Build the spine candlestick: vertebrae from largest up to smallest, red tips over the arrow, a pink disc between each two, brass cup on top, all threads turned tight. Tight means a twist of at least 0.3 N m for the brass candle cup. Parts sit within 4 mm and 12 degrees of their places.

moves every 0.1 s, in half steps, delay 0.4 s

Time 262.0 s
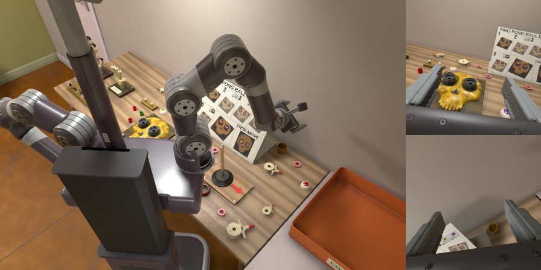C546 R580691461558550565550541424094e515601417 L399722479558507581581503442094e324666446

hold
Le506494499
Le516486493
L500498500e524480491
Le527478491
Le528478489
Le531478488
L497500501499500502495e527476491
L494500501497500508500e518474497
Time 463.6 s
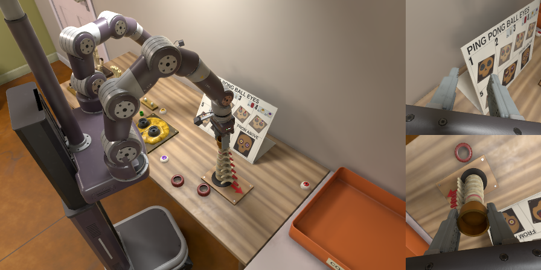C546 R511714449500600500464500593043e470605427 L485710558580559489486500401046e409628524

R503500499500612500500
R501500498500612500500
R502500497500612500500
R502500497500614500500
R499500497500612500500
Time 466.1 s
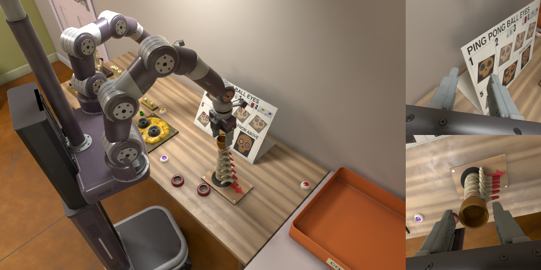C546 R511709450500600500566500425059e467604425 L485710558580559489486500401046e409627524

hold
R499496497
hold
R498498499
hold
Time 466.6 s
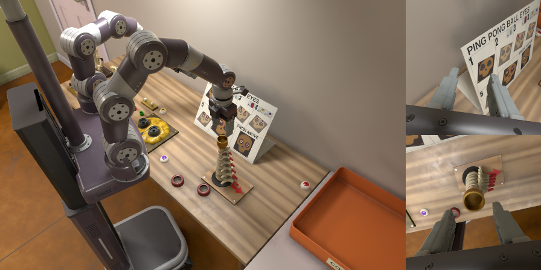C546 R511696450500600500566500425059e461599422 L485710558580559489486500401046e409627525

hold
hold
hold
hold
hold
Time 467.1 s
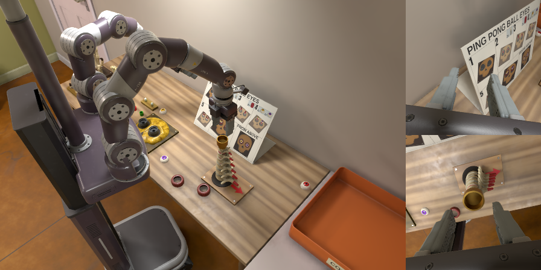C546 R511695450499600500566500425059e461599422 L485710558580559489486500401046e409627525

hold
hold
hold
hold
hold
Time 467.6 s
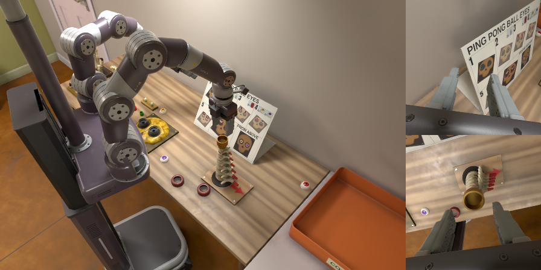C546 R511695450499600500566500425059e461599422 L485710558580559489486500401046e409627525

done
